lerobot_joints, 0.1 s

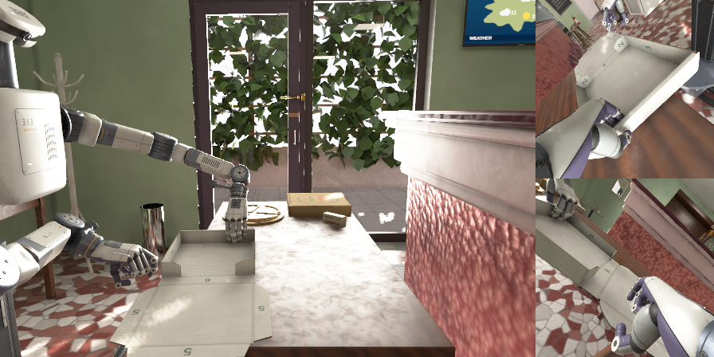R joints 42 36 -101 130 -23 -91 93, 381 -61 859, 35 3 -94, 93 10 35, 28, tips 16 18 107, 16 77 108, 6 44 74, -9 40 66, -21 39 60. L joints 67 46 -86 58 116 -70 -95, 575 326 842, 1 10 -99, 11 99 11, 4, tips 17 -46 120, 21 -66 127, 4 -64 127, -12 -61 122, -28 -59 109. Torso joints 751. Base. Camera 718 -921 1282, -1 98 -18, 100 1 -1
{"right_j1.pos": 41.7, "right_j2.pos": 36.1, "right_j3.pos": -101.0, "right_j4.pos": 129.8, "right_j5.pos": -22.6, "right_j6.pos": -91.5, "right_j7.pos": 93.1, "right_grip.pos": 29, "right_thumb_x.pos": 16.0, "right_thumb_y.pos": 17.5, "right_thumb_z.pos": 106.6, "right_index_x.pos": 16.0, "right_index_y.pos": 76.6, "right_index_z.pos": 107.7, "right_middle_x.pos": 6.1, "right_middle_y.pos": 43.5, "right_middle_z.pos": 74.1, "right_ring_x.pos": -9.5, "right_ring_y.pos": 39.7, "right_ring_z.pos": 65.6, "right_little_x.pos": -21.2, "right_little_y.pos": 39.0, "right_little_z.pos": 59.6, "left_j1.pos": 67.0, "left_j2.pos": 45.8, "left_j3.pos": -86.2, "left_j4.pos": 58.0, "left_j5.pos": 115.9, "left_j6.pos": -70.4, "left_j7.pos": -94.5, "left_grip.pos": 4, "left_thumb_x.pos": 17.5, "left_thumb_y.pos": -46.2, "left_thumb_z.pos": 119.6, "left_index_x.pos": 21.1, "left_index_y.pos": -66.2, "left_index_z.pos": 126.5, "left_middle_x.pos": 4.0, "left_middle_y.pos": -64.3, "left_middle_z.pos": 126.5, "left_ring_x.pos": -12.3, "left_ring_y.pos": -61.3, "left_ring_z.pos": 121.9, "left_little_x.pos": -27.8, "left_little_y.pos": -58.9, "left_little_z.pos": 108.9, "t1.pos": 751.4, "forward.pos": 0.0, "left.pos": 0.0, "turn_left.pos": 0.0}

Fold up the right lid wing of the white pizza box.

{"right_j1.pos": 38.3, "right_j2.pos": 42.0, "right_j3.pos": -104.0, "right_j4.pos": 131.8, "right_j5.pos": -32.4, "right_j6.pos": -93.2, "right_j7.pos": 98.5, "right_grip.pos": 29, "right_thumb_x.pos": 16.1, "right_thumb_y.pos": 17.0, "right_thumb_z.pos": 106.5, "right_index_x.pos": 15.7, "right_index_y.pos": 77.1, "right_index_z.pos": 108.0, "right_middle_x.pos": 6.2, "right_middle_y.pos": 43.5, "right_middle_z.pos": 74.2, "right_ring_x.pos": -9.5, "right_ring_y.pos": 39.7, "right_ring_z.pos": 65.6, "right_little_x.pos": -20.9, "right_little_y.pos": 39.0, "right_little_z.pos": 59.4, "left_j1.pos": 67.1, "left_j2.pos": 45.6, "left_j3.pos": -86.3, "left_j4.pos": 57.7, "left_j5.pos": 115.7, "left_j6.pos": -70.3, "left_j7.pos": -94.4, "left_grip.pos": 0, "left_thumb_x.pos": 17.9, "left_thumb_y.pos": -68.1, "left_thumb_z.pos": 106.7, "left_index_x.pos": 20.4, "left_index_y.pos": -48.7, "left_index_z.pos": 121.1, "left_middle_x.pos": 4.5, "left_middle_y.pos": -58.0, "left_middle_z.pos": 124.4, "left_ring_x.pos": -11.7, "left_ring_y.pos": -56.8, "left_ring_z.pos": 119.9, "left_little_x.pos": -27.7, "left_little_y.pos": -58.8, "left_little_z.pos": 108.9, "t1.pos": 750.3, "forward.pos": 0.0, "left.pos": 0.0, "turn_left.pos": 0.0}
